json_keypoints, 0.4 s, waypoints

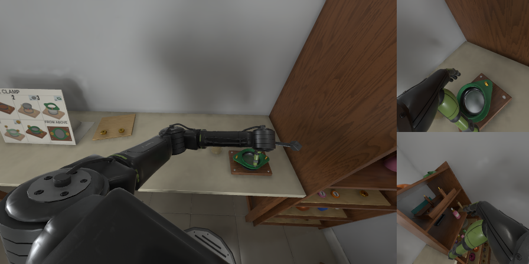R 207 -456 430, 80 47 -37, 53 -85 6, 96, tips 15 -12 123, 21 106 124, 4 106 125, -13 107 122, -28 104 102. L 526 -16 103, 1 -9 -100, -97 -23 1, 96, tips 16 23 117, 21 -117 118, 4 -116 120, -12 -115 117, -28 -111 98. Base. Head 29 47. Camera 90 36 619, 59 33 -73, 49 -87 0
{"right": {"points": [110.8, -512.4, 473.8, 176.6, -406.7, 426.3, 237.6, -505.1, 433.3], "thumb": [14.9, -12.0, 123.1], "index": [21.1, 105.6, 124.2], "middle": [3.9, 106.3, 125.3], "ring": [-12.5, 106.7, 121.6], "little": [-28.2, 104.4, 102.2]}, "left": {"points": [524.4, -5.0, 222.4, 469.2, -29.1, 103.4, 582.1, -2.2, 102.2], "thumb": [15.6, 22.8, 117.4], "index": [21.4, -117.2, 117.6], "middle": [4.1, -116.2, 119.7], "ring": [-12.4, -115.1, 116.8], "little": [-27.6, -110.9, 97.6]}, "base": [0.0, 0.0, 0.000], "head": [0.508, 0.824]}

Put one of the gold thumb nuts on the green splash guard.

{"right": {"points": [111.1, -512.0, 473.9, 176.9, -406.4, 426.3, 237.9, -504.8, 433.4]}, "left": {"points": [526.0, -4.1, 227.5, 471.0, -28.2, 108.5, 583.8, -1.2, 107.5], "thumb": [16.8, 21.3, 117.5], "index": [21.3, -114.8, 118.5], "middle": [4.3, -116.0, 119.8], "ring": [-12.3, -116.6, 116.1], "little": [-27.9, -113.1, 95.8]}, "base": [-0.1, 0.0, 0.000]}
